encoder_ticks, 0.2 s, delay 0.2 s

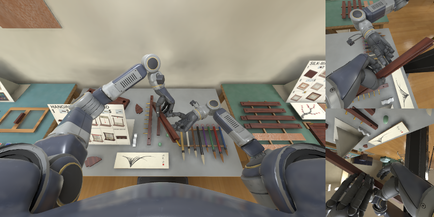R joints 67 41 -96 90 125 -87 115, 331 -24 297, -10 89 45, -56 32 -76, 35, tips 15 23 124, 24 72 125, 6 74 125, -10 40 65, -21 39 59. L joints 14 66 -67 80 93 -103 -4, 359 4 296, -57 31 -76, -6 91 41, 17, tips 15 -30 124, 21 -62 126, 5 -62 125, -12 -61 122, -28 -59 109. Torso joints 650. Base. Head 0 57. Camera 103 -1 757, 54 0 -84, 0 -100 0
2808,2511,960,3073,3467,1060,3352,35,15,23,124,24,72,125,6,74,125,-10,40,65,-21,39,59,2212,2796,1287,2961,3105,876,2000,17,15,-30,124,21,-62,126,5,-62,125,-12,-61,122,-28,-59,109,650,0,0,2048,2048,2701

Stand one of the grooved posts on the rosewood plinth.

2786,2509,963,3089,3465,1087,3370,35,15,22,124,24,72,125,6,71,125,-10,40,66,-21,39,60,2212,2796,1287,2961,3104,876,2000,2,15,-44,119,21,-54,124,5,-60,125,-12,-59,121,-28,-58,109,650,0,0,2048,2048,2699
